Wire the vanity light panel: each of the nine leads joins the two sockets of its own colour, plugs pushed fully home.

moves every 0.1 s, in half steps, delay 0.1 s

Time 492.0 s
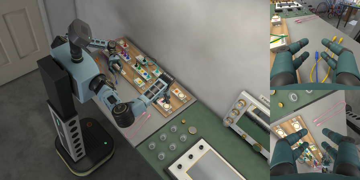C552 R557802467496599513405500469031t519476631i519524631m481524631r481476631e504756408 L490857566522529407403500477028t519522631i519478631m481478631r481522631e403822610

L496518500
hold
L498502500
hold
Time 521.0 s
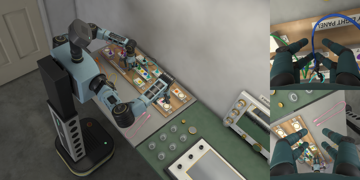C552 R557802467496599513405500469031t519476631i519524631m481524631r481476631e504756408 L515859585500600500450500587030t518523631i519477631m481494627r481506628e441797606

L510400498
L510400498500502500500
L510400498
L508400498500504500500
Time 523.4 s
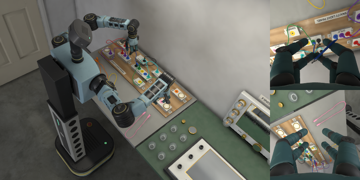C552 R557802467496599513405500469031t519476631i519524631m481524631r481476631e503756408 L515816583500600499457501590031t518525632i519477631m481494627r481506628e443776606

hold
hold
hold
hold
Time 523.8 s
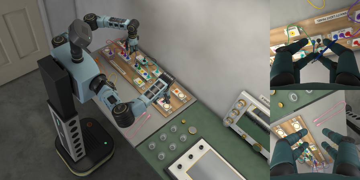C552 R557802467496599513405500469031t519476631i519524631m481524631r481476631e503756408 L515816583500600499457501590031t518525632i519477631m481494627r481506628e443776606

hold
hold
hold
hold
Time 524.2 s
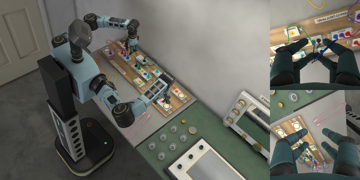C552 R557802467496599513405500469031t519476631i519524631m481524631r481476631e503756408 L515816583500600499457501590031t518525632i519477631m481494627r481506628e443776606

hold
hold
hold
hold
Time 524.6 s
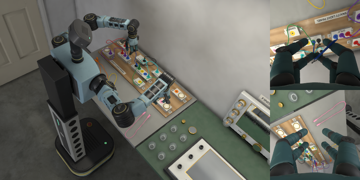C552 R557802467496599513405500469031t519476631i519524631m481524631r481476631e503756408 L515816583500600499457501590031t518525632i519477631m481494627r481506628e443776606

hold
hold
Lt501514499i500486500
Lt501530499i500481501
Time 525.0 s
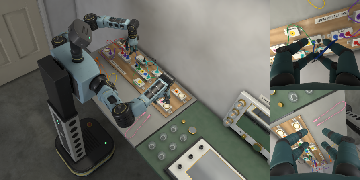C552 R557802467496599513405500469031t519476631i519524631m481524631r481476631e503756408 L515816583500600499457501590036t518527632i519475631m481494627r481506628e443776606

Li500481501
Li500480499
Li500484499
Li500488499
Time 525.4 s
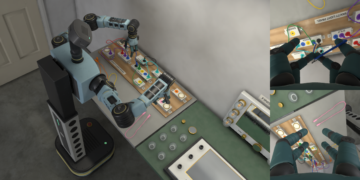C552 R557802467496599513405500469031t519476631i519524631m481524631r481476631e504756408 L515816583500600500457500590084t519553631i519452632m481494627r481506628e443776605

hold
Lt500501500
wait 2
L492498496
L486500492500502500500
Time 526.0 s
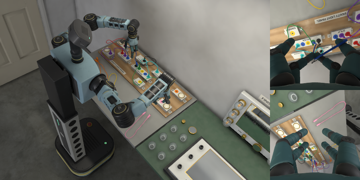C552 R557802467496599513405500469031t519476631i519524631m481524631r481476631e504756408 L515816583500600500457500590091t519553631i519446631m481494627r481506628e443776605

L476500482500504500500
L466502474500506500500
L456504465500508500500
L452506459500508500500
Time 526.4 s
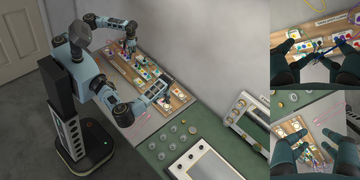C552 R557802467495599513405500469031t519476631i519524631m481524631r481476631e504756408 L510817579500600500460501592091t518554631i519446631m481494627r481506628e440777608

L451510453500510502500
L455516451500512502500
L459522448500512502500
L465522448502512502500
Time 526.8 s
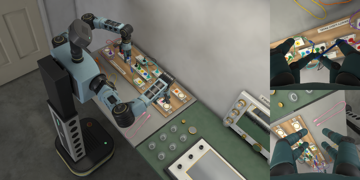C552 R557802468495599513405500469031t519476631i519524631m481524631r481476631e503756408 L504820572501600499466501594092t517554631i519446631m481494627r481506628e438779609

L471520452502510502500
L478516458502508502500
L484510470
L488504478502502502500e506498496
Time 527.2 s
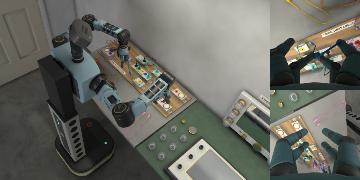C552 R557802468495599513405500469031t519476631i519524631m481524631r481476631e503756408 L500825565501600499473501596094t517557631i519446631m481494627r481506628e438782610

Le508492494
L492496490
hold
hold
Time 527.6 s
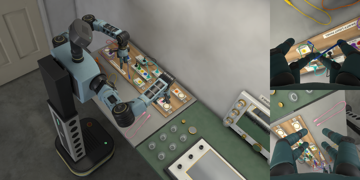C552 R557802468495599513405500469031t519476631i519524631m481524631r481476631e503756408 L500826564501600499475501597095t517558631i519446631m481494627r481506628e438782610

hold
hold
hold
hold
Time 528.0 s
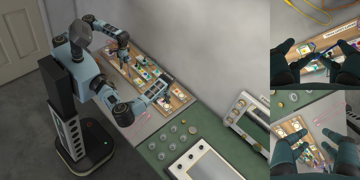C552 R557802468495599513405500469031t519476631i519524631m481524631r481476631e503756408 L500826564501600499475501597095t517558631i519446631m481494627r481506628e438782610

hold
hold
hold
hold
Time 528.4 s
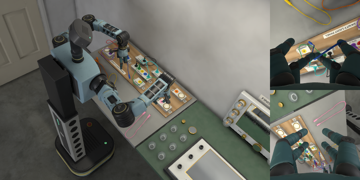C552 R557802468495599513405500469031t519476631i519524631m481524631r481476631e503756408 L500826564501600499475501597095t517558631i519446631m481494627r481506628e438782610

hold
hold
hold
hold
